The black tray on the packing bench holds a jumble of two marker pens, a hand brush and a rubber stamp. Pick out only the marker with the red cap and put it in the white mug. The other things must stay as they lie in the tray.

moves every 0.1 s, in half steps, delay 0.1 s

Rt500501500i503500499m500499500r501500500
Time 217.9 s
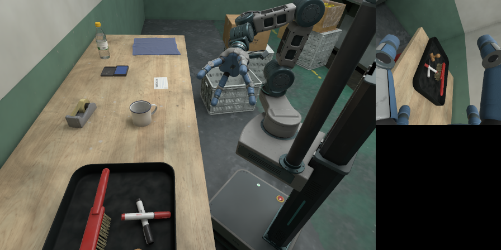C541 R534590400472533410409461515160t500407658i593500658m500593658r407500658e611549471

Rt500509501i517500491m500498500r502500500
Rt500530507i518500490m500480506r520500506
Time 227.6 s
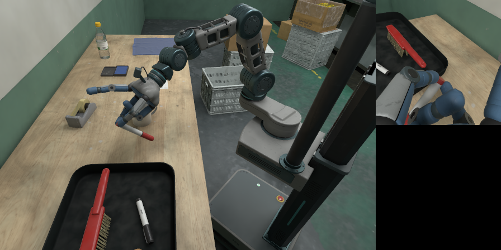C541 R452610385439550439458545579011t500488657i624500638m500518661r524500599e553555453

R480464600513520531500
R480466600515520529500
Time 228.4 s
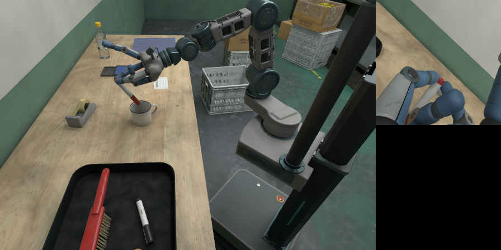C541 R444599426410530467470514594011t500488657i624500638m500518661r524500599e567551463

R504544525
R508558510
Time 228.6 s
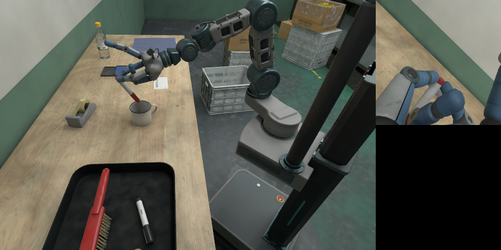C541 R443601431409529469472512595011t500488657i624500638m500518661r524500599e566552464

R510564504
R512568502
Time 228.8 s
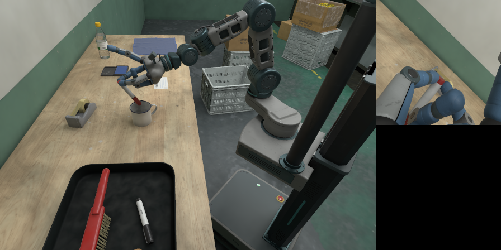C541 R444607432409529469472512595011t500488657i624500638m500518661r524500599e565553464

R511564504
R510556504
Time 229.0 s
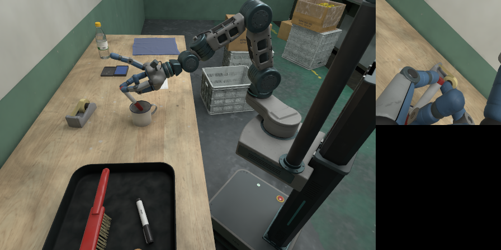C541 R445614432409529469472512595011t500488657i624500638m500518661r524500599e562554464

R508546501
R506536501
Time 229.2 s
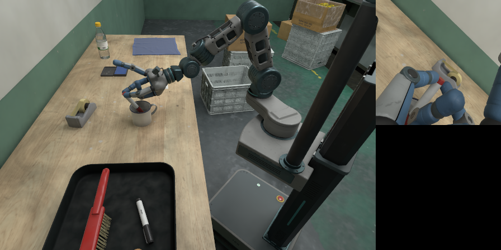C541 R446620433409529469472512595011t500488657i624500638m500518661r524500599e560555464

R506528501
R504516503
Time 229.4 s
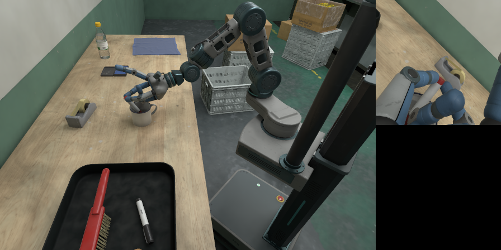C541 R447624433409529469472512595011t500488657i624500638m500518661r524500599e558556464

hold
hold
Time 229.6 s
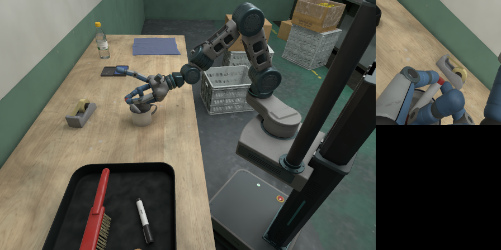C541 R447626433409529469472512595011t500488657i624500638m500518661r524500599e557557464

hold
hold
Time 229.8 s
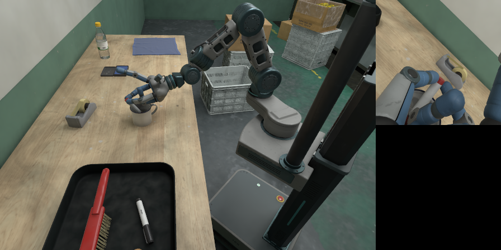C541 R447626433409529469472512595011t500488657i624500638m500518661r524500599e557557464

Rt500489498m500508500
Rt500487500m500516504
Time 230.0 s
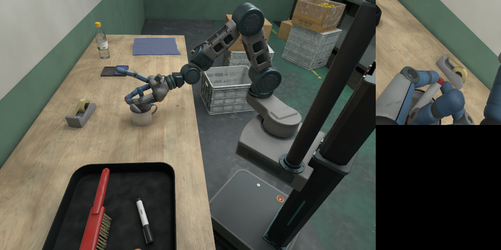C541 R447626433409529469472512595011t500488657i624500638m500518661r524500599e557557464

Rt500468509m500520505
Rt500466508m500520504
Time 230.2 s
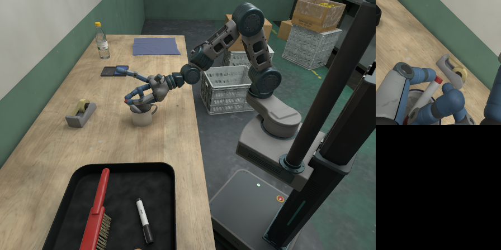C541 R447626433409529469472512595029t500478657i624500638m500526663r524500599e557557464

Rt500465505m500520503
Rt500464499m500520501
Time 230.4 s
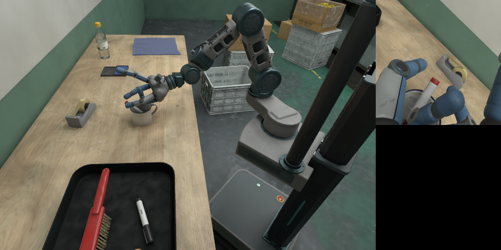C541 R447626433409529469472512595064t500455664i624500638m500538666r524500599e557557464

Rt500464496m500521501
Rt500468494m500521499
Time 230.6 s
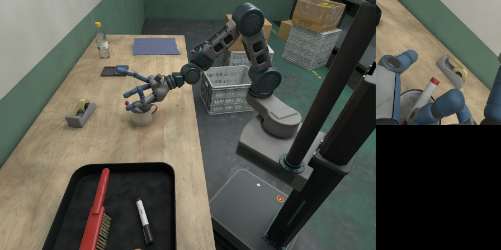C541 R447626433409529469472512595097t500434664i624500638m500549667r524500599e557557464

Rt500479494m500521498
Rm500519497
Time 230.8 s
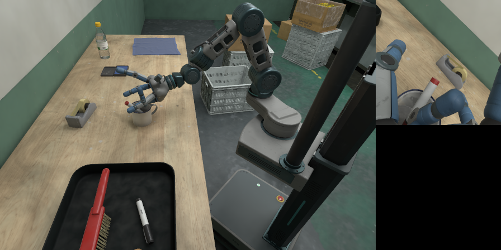C541 R447626433409529469472512595129t500413660i624500638m500561667r524500599e557557464

Rm500517496
Rm500515496
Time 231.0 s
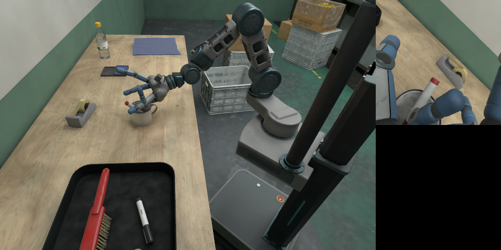C541 R447626433409529469472512595147t500407658i624500638m500573665r524500599e557557464

Rm500514496
R504492501m500513495
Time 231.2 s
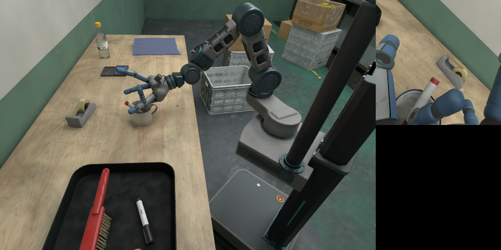C541 R447626433409529469472512595156t500407657i624500638m500581663r524500599e557557464

R511478504m500510496
R525458508
